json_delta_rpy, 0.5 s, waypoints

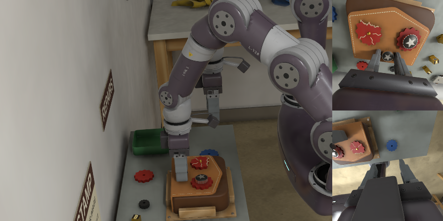R 306 -215 161, 1 0 -100, 3 -100 0, 64. L 397 -56 74, 1 0 -100, 1 100 0, 39. Base. Camera 333 1141 857, 7 -89 -45, -100 -3 -9

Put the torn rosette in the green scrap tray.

{"right": {"position": {"x": -0.1, "y": 0.2, "z": 0.0}}, "left": {"position": {"x": 0.0, "y": -0.3, "z": -0.5}, "grip": 0.25}, "base": {"forward": 0.1, "left": 0.0, "turn_left": 0.0}}
